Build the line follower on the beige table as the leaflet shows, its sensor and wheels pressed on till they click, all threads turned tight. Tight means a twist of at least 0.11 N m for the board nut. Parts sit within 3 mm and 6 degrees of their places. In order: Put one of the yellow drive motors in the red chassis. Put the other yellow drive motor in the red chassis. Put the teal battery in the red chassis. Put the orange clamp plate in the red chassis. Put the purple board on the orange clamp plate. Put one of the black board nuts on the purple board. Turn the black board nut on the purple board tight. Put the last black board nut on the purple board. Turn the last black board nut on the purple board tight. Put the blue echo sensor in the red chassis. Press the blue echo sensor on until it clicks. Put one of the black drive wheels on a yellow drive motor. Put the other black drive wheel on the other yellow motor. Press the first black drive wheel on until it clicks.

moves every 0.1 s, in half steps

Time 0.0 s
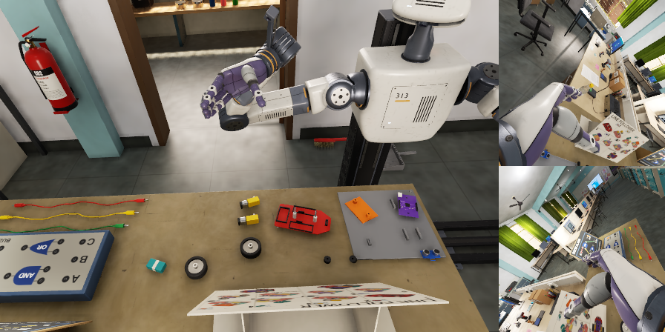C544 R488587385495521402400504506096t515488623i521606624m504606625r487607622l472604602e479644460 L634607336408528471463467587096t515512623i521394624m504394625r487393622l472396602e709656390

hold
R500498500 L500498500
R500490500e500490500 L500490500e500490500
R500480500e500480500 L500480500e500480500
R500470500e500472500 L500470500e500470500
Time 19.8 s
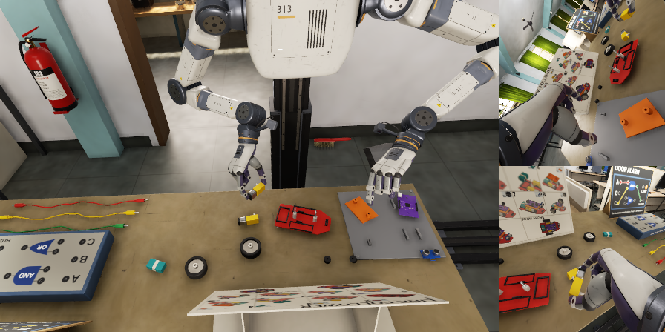C544 R495672401534589469434500425040t515509624i515582626m506545563r490543556l478542551e436637493 L581665382496588453582530549053t515499625i515407625m506456574r490460566l479461560e667594454

R535462469499432498500i501493500r500500501e417472423
R537468468499432498500t501512499i501489499e424470414
R539474467500432500500t501513500i501488499e433468405
R540478466502434499500t501514499i501487498m500500499r500500499
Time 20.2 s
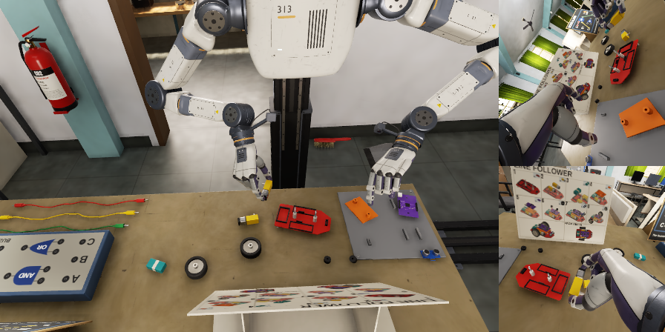C544 R503666396544589487474500404039t515509624i515582626m506545564r490543557l478542552e421632476 L581665382496588453582530549053t515499625i515407625m506456574r490460566l479461560e667594454

R541484463502434499500t500512500i500488499l500500499
R543490462502434499500t500511499i500489499
R544496464499434498500t500510499i500490499 L500500500
R544500464501434497500
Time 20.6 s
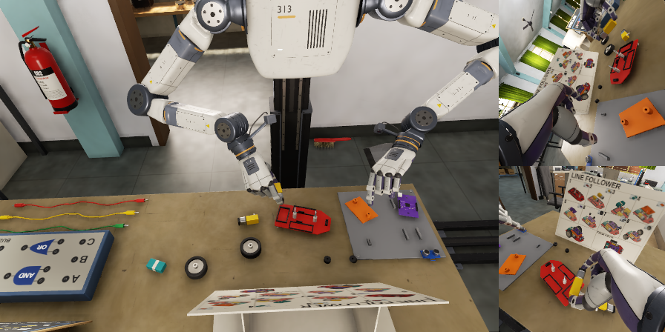C544 R512664390545589509519500402040t515509624i515582625m506545563r490543556l478542551e415625456 L581665382496588453582530549053t515499625i515407625m506456574r490460566l479461560e667594454

R543506462502434499500t501509500i501491500
R543510462502434499500t501508500i501492500
R544516464499432498500t501507500i501494500m500500501r500500501l500500501
R540520466499434498500
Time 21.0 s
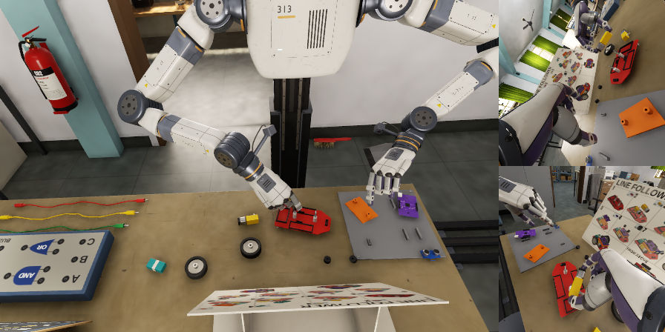C544 R520667384537589528560500420040t515509624i515582626m506545563r490543556l478542551e416619436 L581665382496588453582530549053t515499625i515407625m506456574r490460566l479461560e667594454

R540526468500434500500t500510499i501491499
R536532470502434499500t500511499i501489499
R535538476502434499500m500500499r500500499
R528542480499436498500t500509500i500490499l501500499
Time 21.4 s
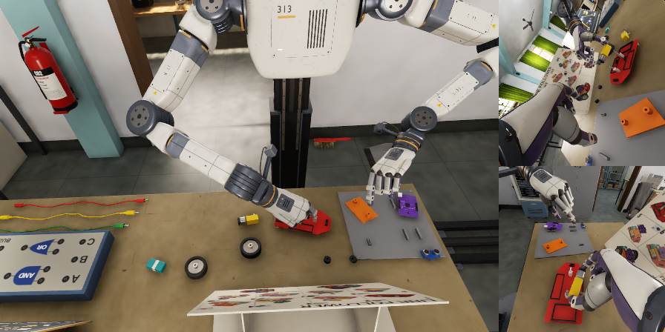C544 R526673379521588542588501453040t515509624i515582625m506545563r490543557l478542552e427619419 L581665382496588453582530549053t515499625i515407625m506456574r490460566l479461560e667594454

R521544488499448498500t500508500i500492499
R512546493500468500500t500507500i500493500m500500501l501500500
R503536498500486500500t501506500i501494500r500500501l500499501
R500520500i501495500m500500502r500500502l500499502
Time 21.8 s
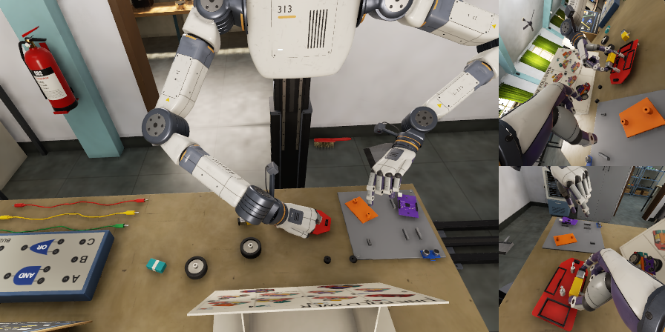C544 R528681378513588546596500472040t515508624i515582625m506545564r490542557l478541551e438622413 L581665382496588453582530549053t515499625i515407625m506456574r490460566l479461560e667594454

Rt500507500i501494500m500500502
Rt500508500i501493500
Rt500509500i501492500
Rt500510500i500490499m500500499r500500499l500500499
Rt500511500i500489499m500500498l500501499
